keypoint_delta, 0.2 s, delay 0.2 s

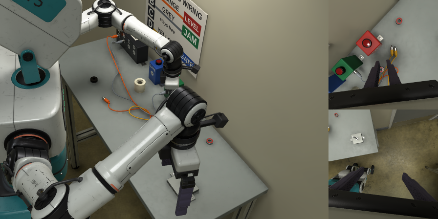R 84 789 539, 0 100 0, 22 0 -97, 128. L 123 1099 1124, 12 99 3, -7 4 -100, 23. Base. Camera 2062, 6 71 70, 100 -8 0

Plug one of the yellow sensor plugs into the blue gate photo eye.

R500500500 L542529462503498490508501489 B500500500
